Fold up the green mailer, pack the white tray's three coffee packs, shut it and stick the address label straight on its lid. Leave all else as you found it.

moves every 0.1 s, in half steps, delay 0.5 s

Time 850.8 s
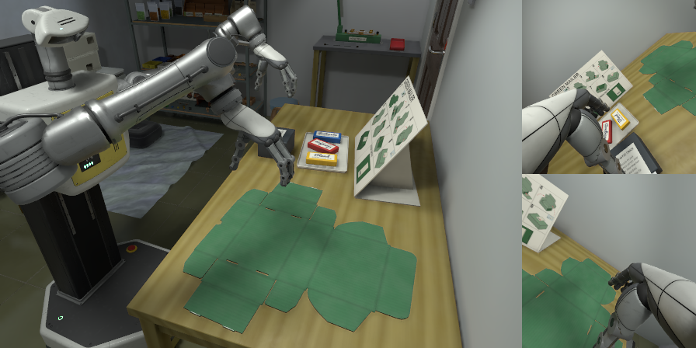C532 R497597413500600500592500460104t509490633i525612635m507613635r489613631e410562365 L508596535500600500408500540104t509510633i525388635m507387635r489387631e455597612

R497498500 L497498500
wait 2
R497500497e501500499 Le501500499
Re503496497 Le500498500
hold
Re504494499 L496500499e499496501
Re503490497 Le497494503
R497498500e503488497 Le497492503
Re503490497 Le496492501
Re503488497 Le496490501
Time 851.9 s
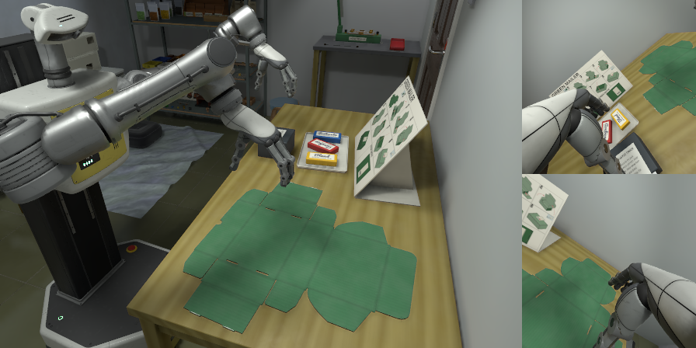C532 R497597413500600500592500460104t509490633i525612635m507613635r489613631e410561364 L508596535500600500408500540104t509510633i525388635m507387635r489387631e455596612

Re504486496 Le494490503
Re504486496 Le494490503
Re504484496 Le493490502
Re504484496 Le493490502
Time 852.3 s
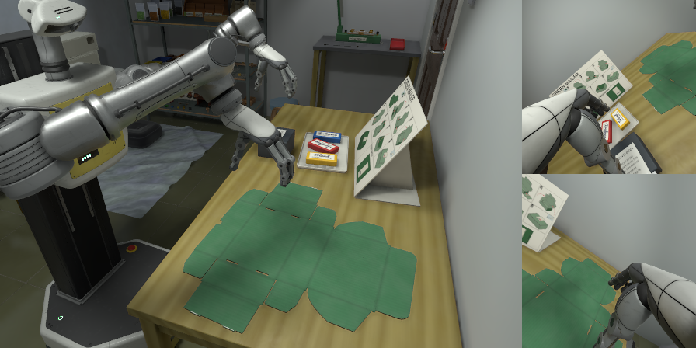C532 R497597413500600500592500460104t509490633i525612635m507613635r489613631e410559364 L508596535500600500408500540104t509510633i525388635m507387635r489387631e454594613

Re503482497 Le493488502
Re503484497 Le493488502
Re503484497 Le493488502
Re504484499 Le492488500
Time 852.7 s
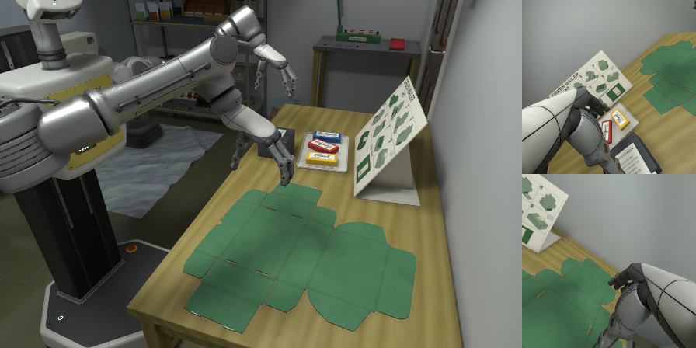C532 R497597413500600500592500460104t509490633i525612635m507613635r489613631e410555362 L508596535500600500408500540104t509510633i525388635m507387635r489387631e452592614

Re504484499 Le492488500
Re504482499 Le492488500
Re504482499 Le492488500
Re504484499 Le492486500
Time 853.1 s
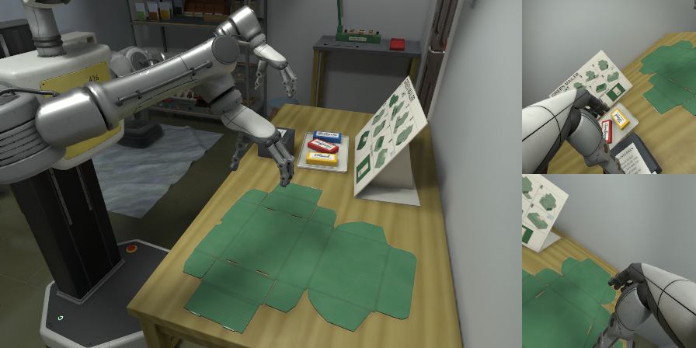C532 R497597413500600500592500460104t509490633i525612635m507613635r489613631e410550362 L508596535500600500408500540104t509510633i525388635m507387635r489387631e450589615

Re504484499 Le492486500
Re503484500 Le491488497
Re503484500 Le491488497
Re503486500 Le491486497
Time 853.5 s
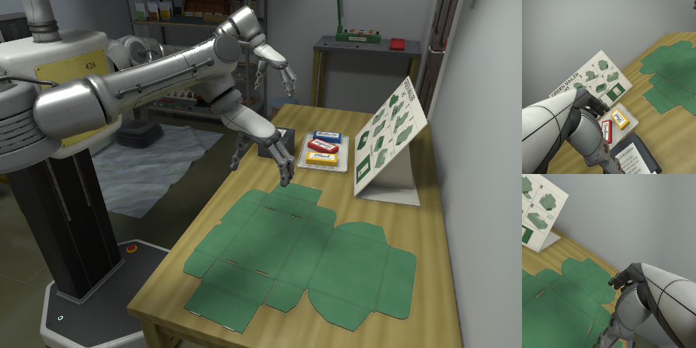C532 R497597413500600500592500460104t509490633i525612635m507613635r489613631e411546361 L508596535500600500408500540104t509510633i525388635m507387635r489387631e447586616

Re504486501 Le491486497
Re504484501 Le491486497
Re504484501 Le491488497
Re503486500 Le490488496
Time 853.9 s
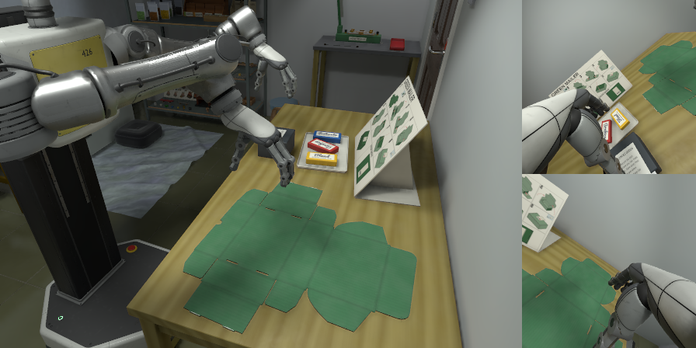C532 R497597413500600500592500460104t509490633i525612635m507613635r489613631e411542361 L508596535500600500408500540104t509510633i525388635m507387635r489387631e445583616

Re504486501 Le490486496
Re504484501 Le490484496
Re503486503 Le491486494
Re503488503 Le493488496
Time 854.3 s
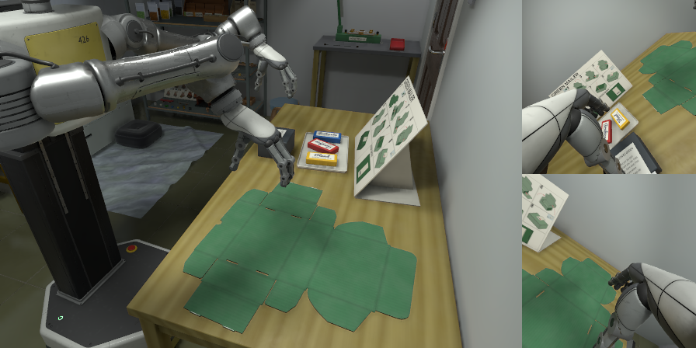C532 R497597413500600500592500460104t509490633i525612635m507613635r489613631e412538361 L508596535500600500408500540104t509510633i525388635m507387635r489387631e442579616

Re503490503 L497496500e496490496
R497496500e501492501 Le497494494
Re501494501 Le499494496
R497496497e501496501 Le500494497
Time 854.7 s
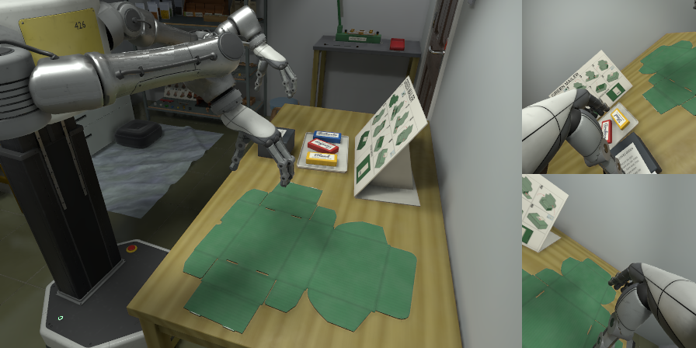C532 R497597413500600500592500460104t509490633i525612635m507613635r489613631e412534361 L508596535500600500408500540104t509510633i525388635m507387635r489387631e439576616

hold
Re501500501 Le501498496
hold
hold
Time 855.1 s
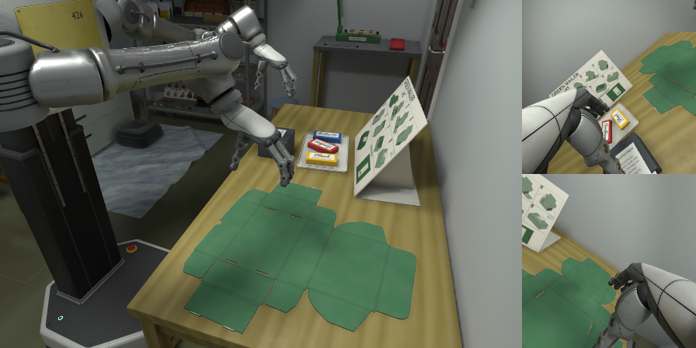C532 R497597413500600500592500460104t509490633i525612635m507613635r489613631e412532361 L508596535500600500408500540104t509510633i525388635m507387635r489387631e437574615

hold
hold
B501500500
B508502497
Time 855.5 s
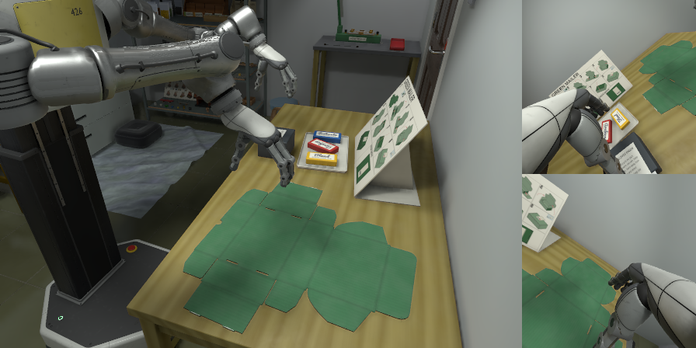C532 R497597412500600500592500460104t509490633i525612635m507613635r489613631e412531361 L508596535500600500408500540104t509510633i525388635m507387635r489387631e437573615

B519506493
B531509490
B537511488
B537511487
B530509489
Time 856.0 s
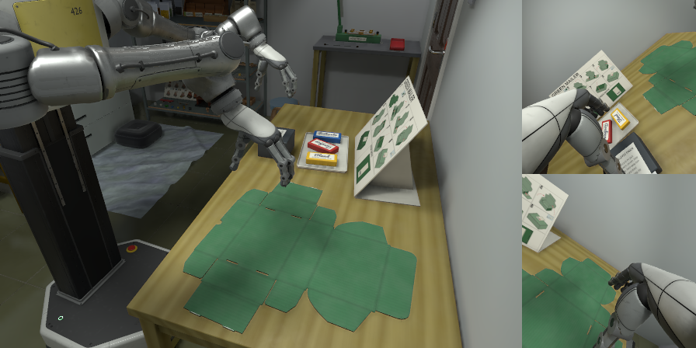C532 R497596412500600500591500460104t509490633i525612635m507613635r489613631e413531360 L509595535500600500408500540104t509510633i525388635m507387635r489387631e438573615

B518505494
hold
L487490502
hold
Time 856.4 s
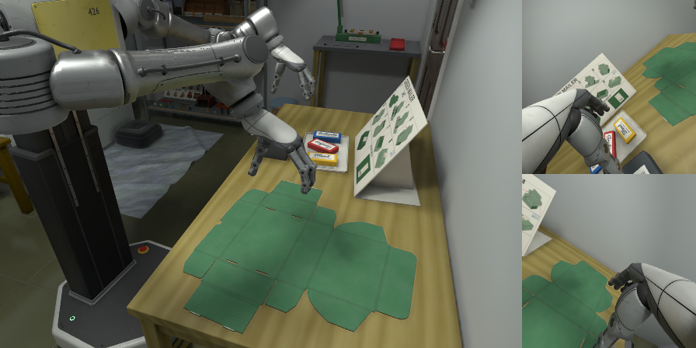C532 R511598404499600500590501456104t509490633i525612635m507613635r489613631e424532356 L527597527499600500410499544104t509510633i525388635m507387635r489387631e458574609

hold
hold
R501502499
hold
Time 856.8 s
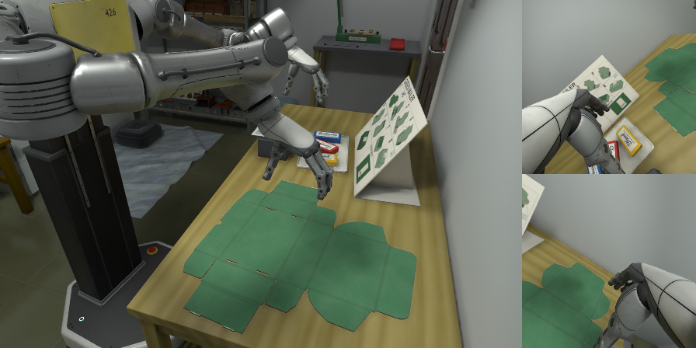C532 R513596402500600500590500456104t509490633i525612635m507613635r489613631e426531354 L530595524500600500410500545104t509510633i525388635m507387635r489387631e463573608

hold
hold
hold
hold
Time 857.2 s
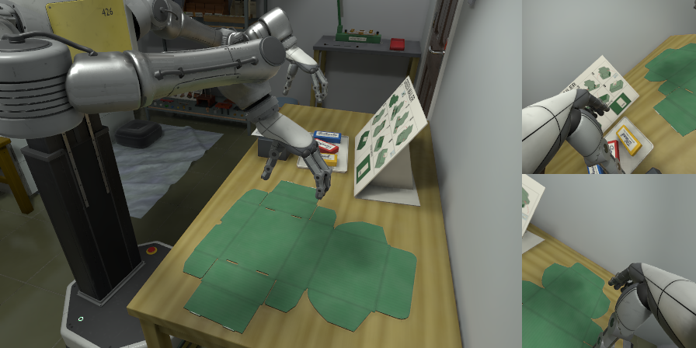C532 R514597402499600500590501455104t509490633i525612635m507613635r489613631e427531355 L532596524500600500410500544104t509510633i525388635m507387635r489387631e464573608

R496502504506502500500
R489506514514504500500
R482510524524506501500
R477514536535510504500e486522489
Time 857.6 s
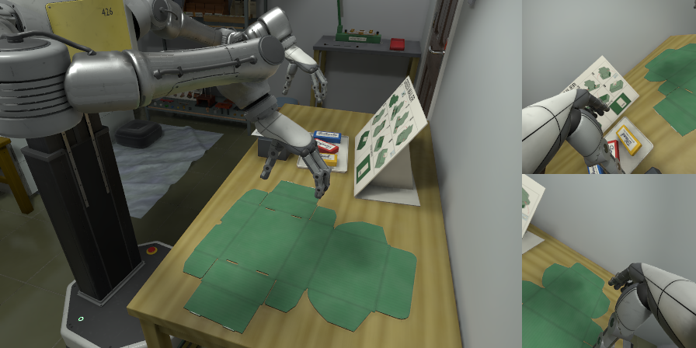C532 R514597402500600500590500455104t509490633i525612635m507613635r489613631e427531355 L531596524500600500410500544104t509510633i525388635m507387635r489387631e464573608

R472516546545516505500e481530488
R470510554558520506500e474538483
R470502560568526507500e466548481
R468490561577532510500e460556481
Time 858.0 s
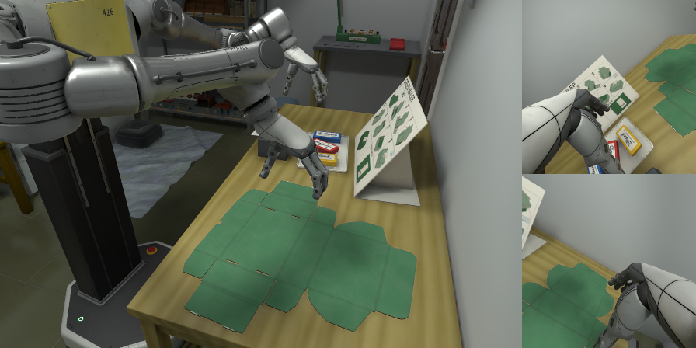C532 R512598406499599510588505453104t509490633i525612635m507613635r489613631e425534354 L531596524500600500410500544104t509510633i525388635m507387635r489387631e464573608

R470474557584538514500e452558478
R474458547592546517500e447560480
R485440530601554522500e439562480
R493426507608558527500e432564481
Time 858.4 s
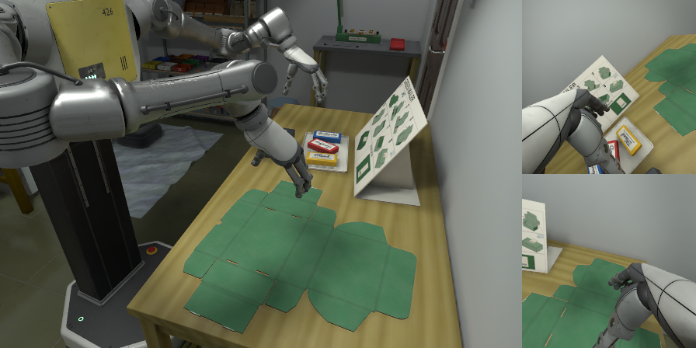C532 R506600420500587550580530448104t509490633i525612635m507613635r489613631e420542350 L531596524500600500410500544104t509510633i525388635m507387635r489387631e464573608

R503416486612560531500e429570487
R514410471614556532500e441572498
R528408474614550529500e461574512
R542410482612542525500e486578529
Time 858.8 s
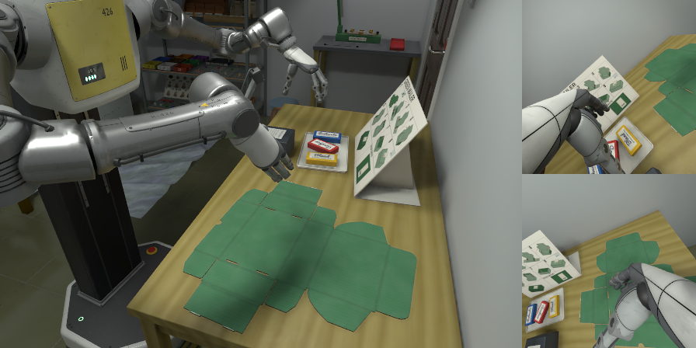C532 R502590432517538591556573460104t509490633i525612635m507613635r489613631e408553346 L531596524500600500410500544104t509510633i525388635m507387635r489387631e464573608

R555422489609536522500e509584545
R562446488604534525500e522588558
R566478481601534534500e527588567
R565516476600532544500e524586573
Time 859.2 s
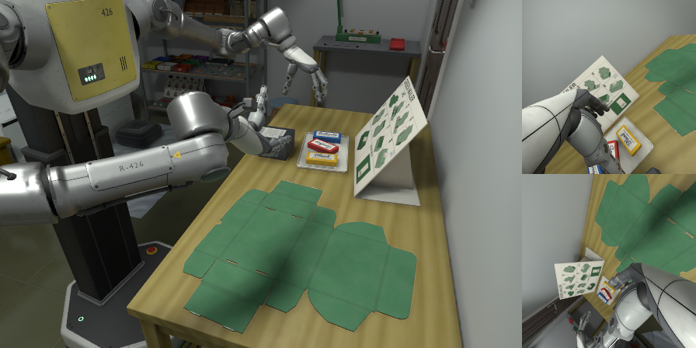C532 R507568428555470578528595516104t509490633i525612635m507613635r489613631e397567344 L531596524500600500410500544104t509510633i525388635m507387635r489387631e464573608

R560554478593530554500e521578576
R555578486584526559500e522566575
R547582495572522561500e526548565
R538572501560516561500e532528553
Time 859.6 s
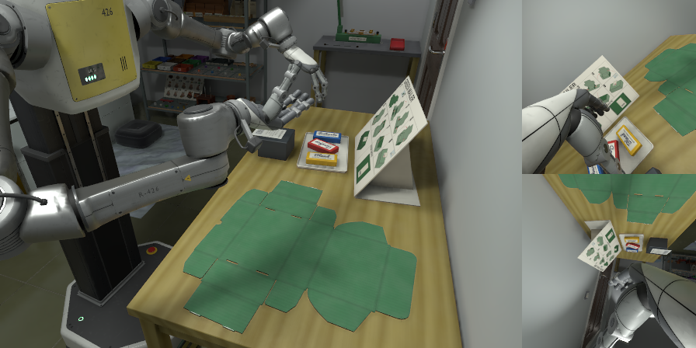C532 R522555422579443523522562575104t509490633i525612635m507613635r489613631e400583355 L531596524500600500410500544104t509510633i525388635m507387635r489387631e464573608

R528560511549508559500e536512540
R517552522542500557500e537502533
R500560531539496560500e533500532
R479580524536498569500e523506534
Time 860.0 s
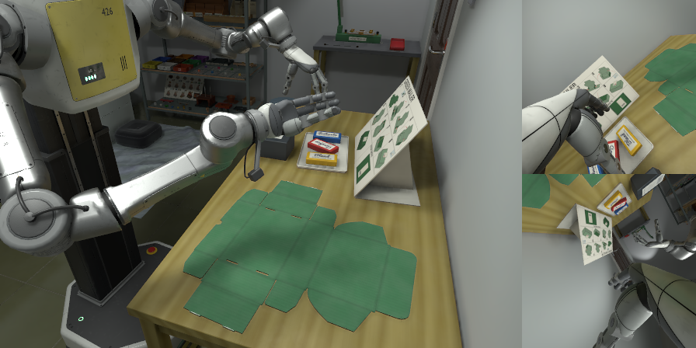C532 R536571416596482480523516596104t509490633i525612635m507613635r489613631e405596369 L531596524500600500410500544104t509510633i525388635m507387635r489387631e464573608

R458602504534506574500e508518532
R440614481529512573500e493526530
R430614469524518570500e486530529
R423606464519520566500e483528529
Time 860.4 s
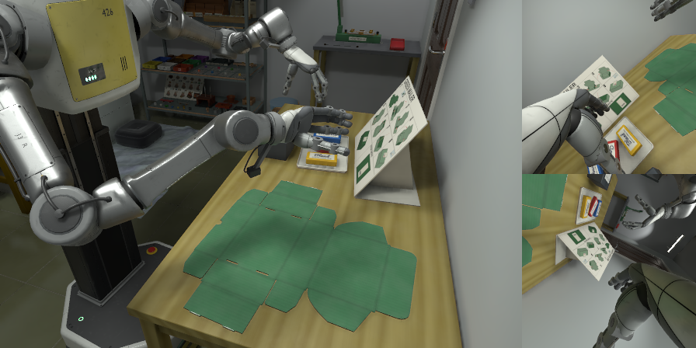C532 R540587420593532481523493597104t509490633i525612635m507613635r489613631e412598377 L531596524500600500410500544104t509510633i525388635m507387635r489387631e464573608

R420594470517518561500e483526526
R422578477514516555500e486522523
R428566483512514548500e489518520
R435552487511512541500e489514517
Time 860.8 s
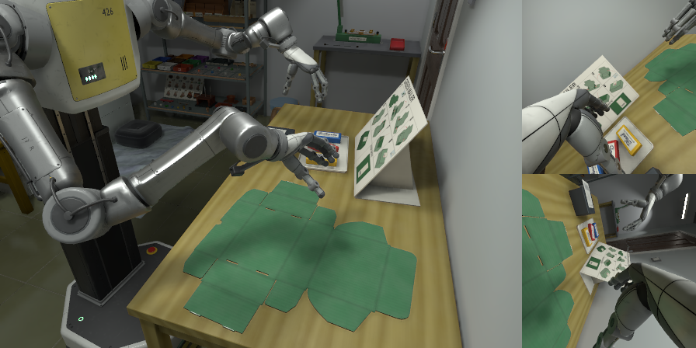C532 R527613418561579487536487592104t509490633i525612635m507613635r489613631e410604384 L531596524500600500410500544104t509510633i525388635m507387635r489387631e464573608

R443540490509510534500e493510516
R455528492506506528500e497508511
R466520495505504521500e500504508
R479510496503504511500
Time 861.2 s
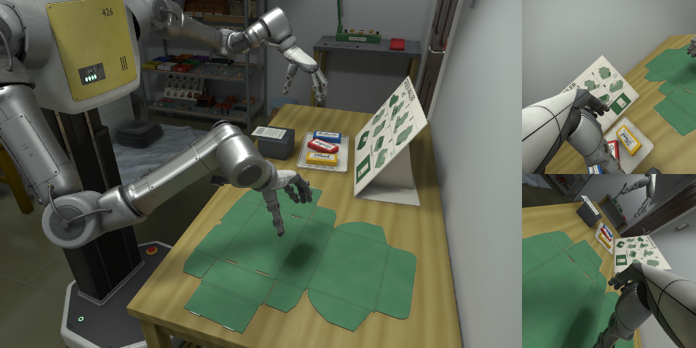C532 R509632414523597493551494586104t509490633i525612635m506613635r489613631e405610389 L531596524500600500410500544104t509510633i525388635m507387635r489387631e464573608

hold
R496500499499500501500
hold
hold
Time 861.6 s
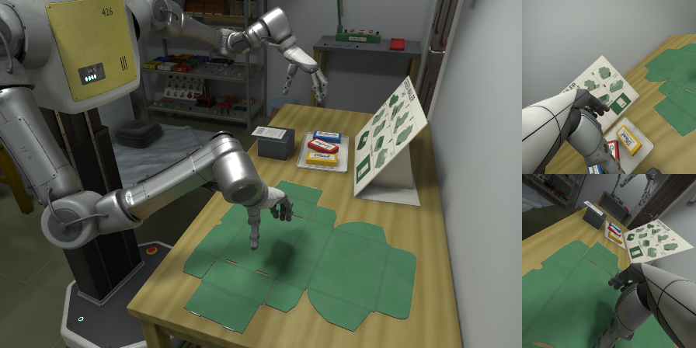C532 R498640413501600498556501583104t509490633i525612635m506613635r489613631e403612392 L531596524500600500410500544104t509510633i525388635m507387635r489387631e464573608

R499498499
hold
hold
R496496499
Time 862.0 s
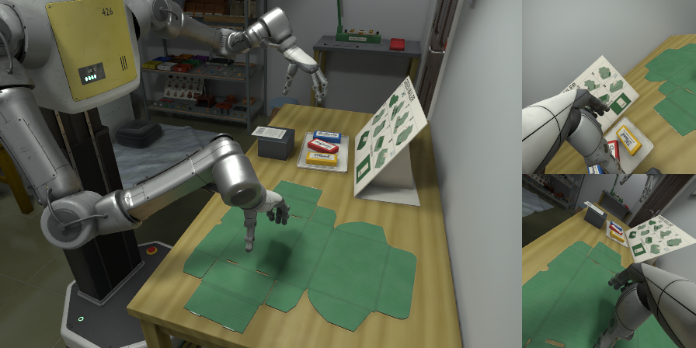C532 R497640413499600498556502583104t509490633i525612635m506613635r489613631e403613392 L531596524500600500410500544104t509510633i525388635m507387635r489387631e464573608

hold
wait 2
Rt500498500i500503499m500501500
Rt499490496i500513494m500508496r500504498
Rt498480490i500521487m500518489r500509495
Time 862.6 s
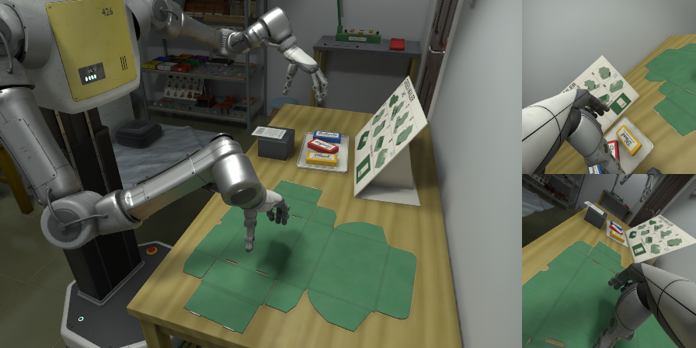C532 R497640412499600498556502583104t509490633i525612635m506613635r489613631e403612392 L531596524500600500410500544104t509510633i525388635m507387635r489387631e464573608

Rt498476485i500523482m500525482r500518488
Rt498482487i500518482m500521482r500524481
Rt499491492i500510489r500517485
Rt500496496r500508492
Rr500505496
Rr500503497
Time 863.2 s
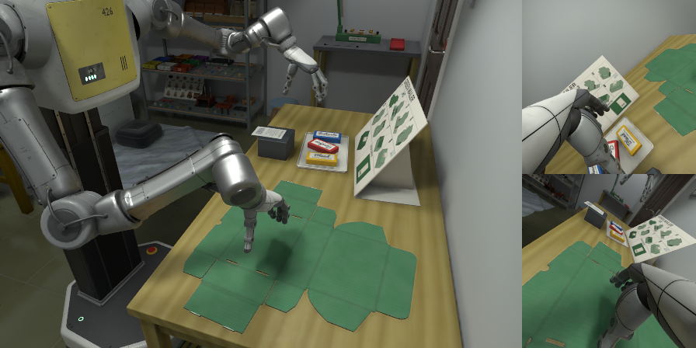C532 R497640412499600498556502583104t507475626i525628627m507626628r489620628e403612392 L531596524500600500410500544104t509510633i525388635m507387635r489387631e464573608

Li499500500m500503500
Li497500500m499521497r499514501
Li494500500m499551481r499542493
Li493500500m500557455r500564464
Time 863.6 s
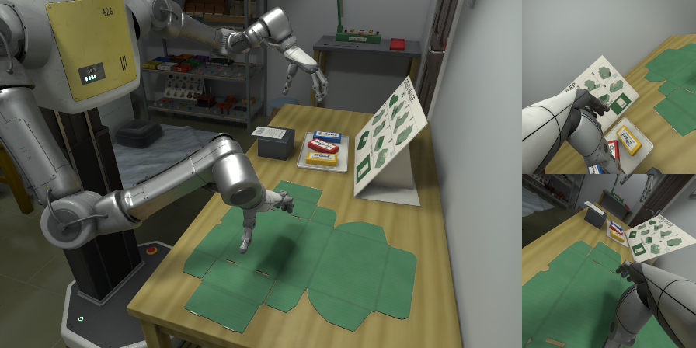C532 R497640412499600498556502583104t506461615i525642612m507643613r489640611e403612392 L531596524500600500410500544104t509510633i525388635m507387635r489387631e464573608

Lm501537452r501549446
Lm501512469r502522456
hold
Lm500501496r501501493
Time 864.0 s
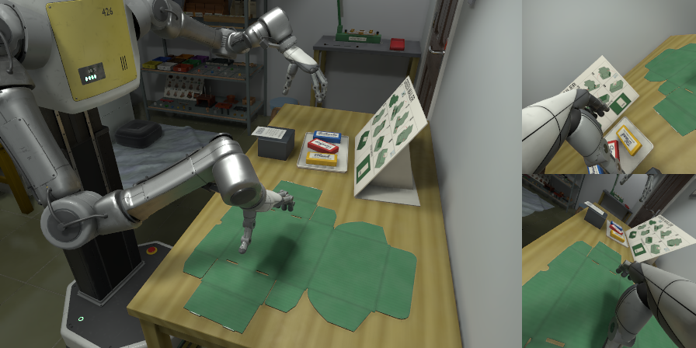C532 R497640412499600498556502583104t506461615i525642612m507643613r488643608e403612392 L531596524500600500410500544098t509510633i523388635m506404633r488397632e464573608

L496498499t500497500i499501500r500500495
R499520499 L483518478499516499500t501494501i500504501
R499548499 L464546451494538497500t502492500i500507500
R496560499 L454562436491550494500t502491500i500507499
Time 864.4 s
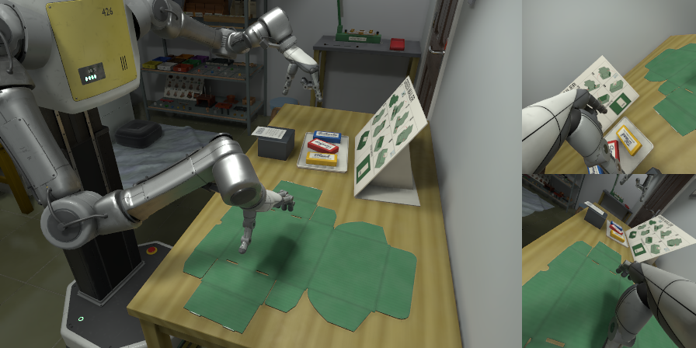C532 R497640412499600498556502583104t506461615i525642612m507643613r488643608e403612392 L531596524500600500410500544073t509510633i517389635m506452582r489457578e464573608

R496556499501500499500 L451566433491552494500t502490500i500507499
R497536500 L449566432490554496500t502490498i500507499
R497514500 L451566433490554496500t502490495i500508496
L451566433489552495500t503490492i500510493
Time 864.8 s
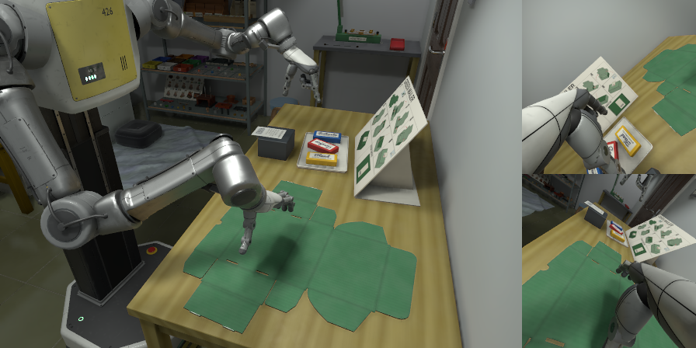C532 R497643412499600498556502583104t506461615i525642612m507643613r488643608e402613392 L529599521500600499415501552065t509505634i516395636m506453580r489457572e462576607

L452566431489552495500t503490491i500510491
L452566431490554496500t502490493i500509492
L452568431490554496500t502491497i501509496e526522464
L455568434490550496500i501509498e526526459
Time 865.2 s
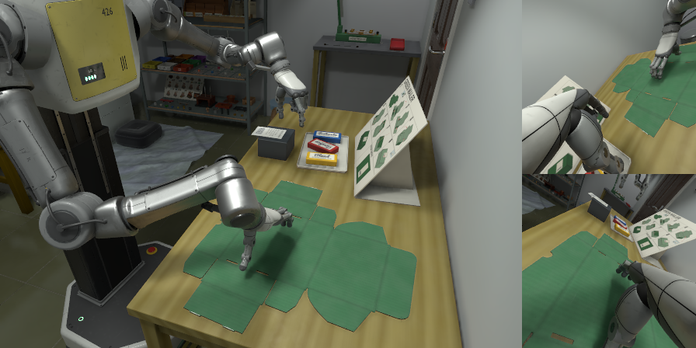C532 R497654412499600499556502583104t506461615i525642612m507643613r488643608e400615394 L519614506502600492442507581046t512492633i516405635m506453580r489457572e459583605

L459568441491546497500i501510500e528524454
L470570457494534497500t500498500i500505500
L481570476496520499500t500497500i500505500
L490550490t500497500i500504500
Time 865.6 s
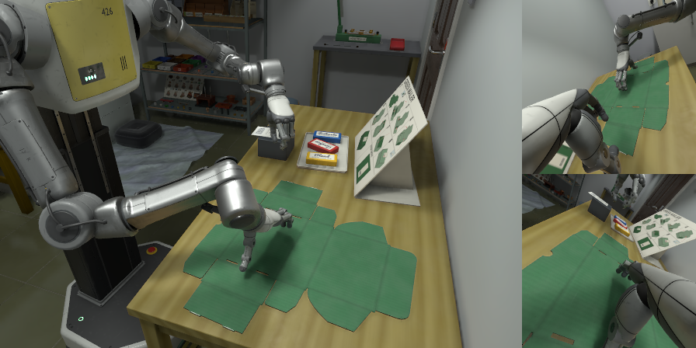C532 R497654412499600499556502583104t506461615i525642612m507643613r488643608e400615394 L509629491501599485479515597026t515478622i517419624m506453580r489457572e463588599

L496518496t501495500
Lt501495500
Lt500499500
Lt500496499i501505498m500499500r500499499
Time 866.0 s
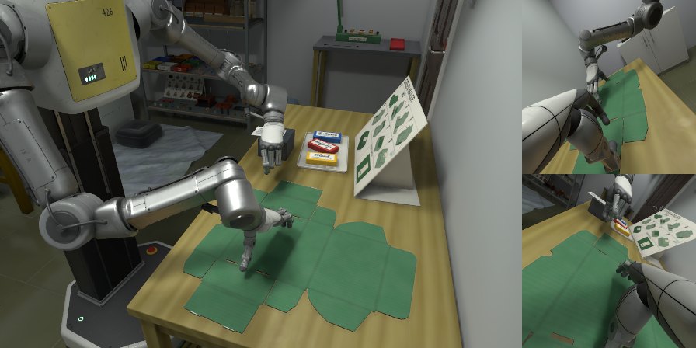C532 R497654412499600499556502583104t506461615i525642612m507643613r488643608e400615394 L501645480498598480508520598017t516474622i518428624m506454580r489457572e466593591

Lt500498500i500501500m500499501
Lt500496499i500503499m500499500r500500499
L497496500t500499500i500499500m500500501r500500501
Li500499500
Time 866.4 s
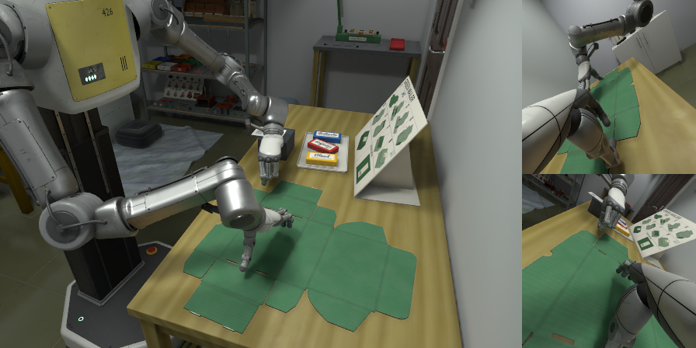C532 R497654412499600499556501583104t506461615i525642612m507643613r488643608e400615394 L501649479497598479510521597010t517469622i518431624m506454580r489457572e466594590

hold
Lt500501500
hold
R497502500 L496502499
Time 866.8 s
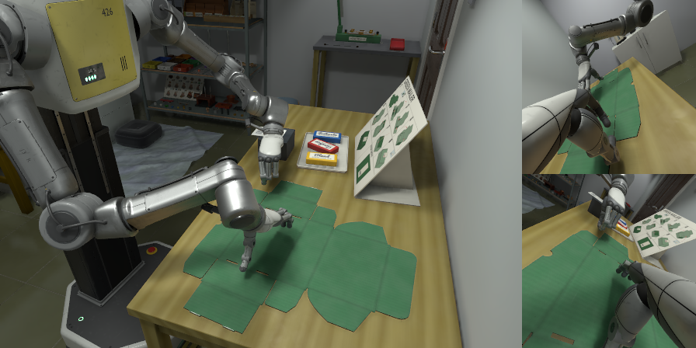C532 R497654412499600499556501583104t506461615i525642612m507643613r488643608e400615394 L501649479497598479510521597006t517466622i518433623m507453580r489456571e466594590

R493516499 L490512499
R489526497 L489518497
R491528497 L491512497
R496522499
R497510500 L497498500
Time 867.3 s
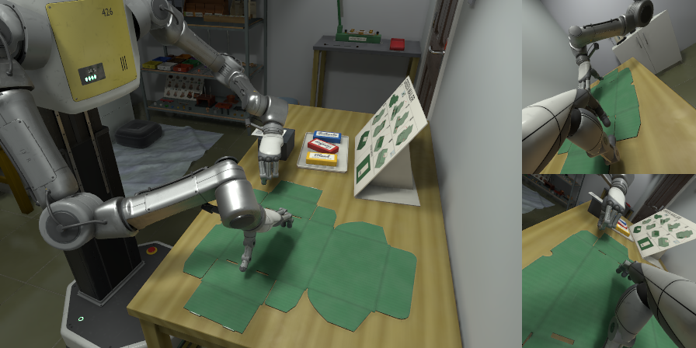C532 R497654412499600499556501583104t506461615i525642612m507643613r488643608e400615394 L500649479497598479510521597007t517466622i518432623m507453580r489456572e465594590

hold
hold
R497510500
R497516500m500499501
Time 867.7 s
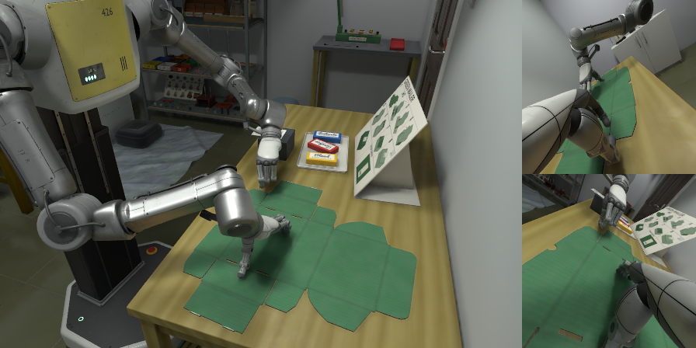C532 R496660412499600499556501583104t506461615i525642612m507643612r488643608e398616394 L499652479497598479510521597007t517467622i518432623m507453580r489456572e464596589

R497516500
hold
Ri500500499
Rm500498503
R496516499 L499502499
